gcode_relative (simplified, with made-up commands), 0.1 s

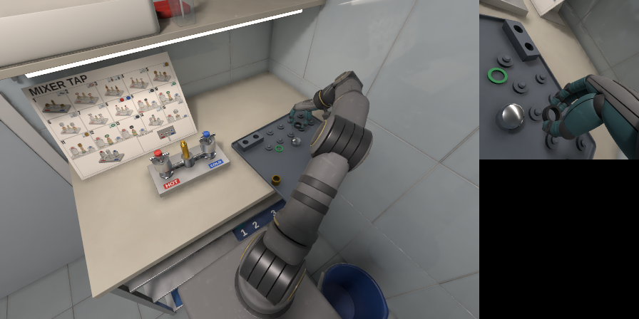R 388 -414 65, 0 -1 -100, 94 34 0, 24, tips 13 21 105, 20 58 105, 5 58 106. Base. Head -34 50. Camera 3 114 592, 53 -36 -77, -56 -83 0

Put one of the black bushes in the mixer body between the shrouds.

G91 G1 X4.6 Y20.3 Z10.2 A-0.1 B0.0 C-0.5 S9.0
